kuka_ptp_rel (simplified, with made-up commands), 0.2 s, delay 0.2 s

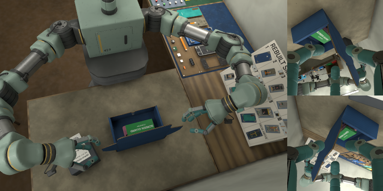R joints 100 45 -80 72 -81 101 3, 572 -190 1052, 2 71 -71, -100 4 1, 43, tips 0 -29 147, 25 15 146, -26 15 147. L joints 101 45 -82 71 -80 101 2, 572 190 1053, 1 -71 -71, 100 3 -1, 44, tips 0 30 146, 26 -15 147, -26 -15 146. Torso joints 253. Base. Camera 710 -94 1769, -38 18 -91, 29 96 7

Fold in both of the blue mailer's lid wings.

R: PTP_REL {A1 -0.06, A2 -0.16, A3 -0.03, A4 -0.19, A5 -0.01, A6 -0.01, A7 -0.05}
R: GRIP(43.1)
L: PTP_REL {A1 -0.04, A2 -0.12, A3 -0.04, A4 -0.26, A5 -0.02, A6 0.08, A7 -0.17}
L: GRIP(44.1)
